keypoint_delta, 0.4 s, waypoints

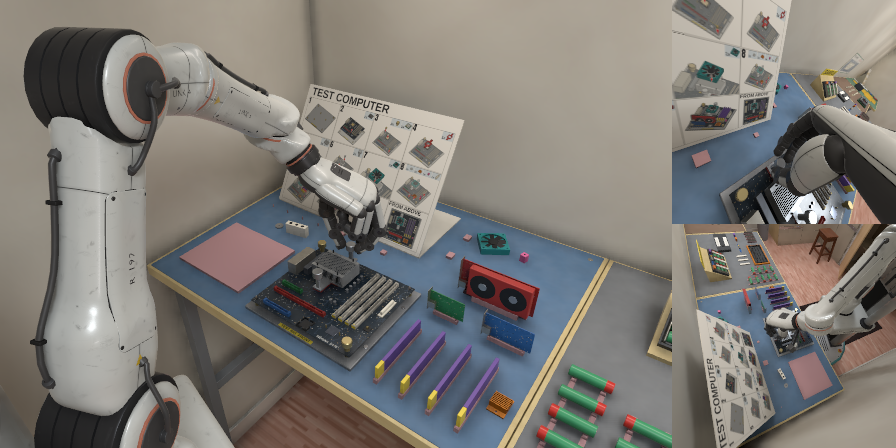R 8 590 815, -1 100 -1, 99 1 -15, 17, tips 21 47 176, 34 86 178, 9 85 177, -14 60 82, -32 58 74. Base. Camera 667, -2 56 83, 100 4 0

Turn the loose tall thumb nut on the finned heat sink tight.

R498501497509500481492500524t500502500i500500500m500499500r500500500l500500500 B500500500
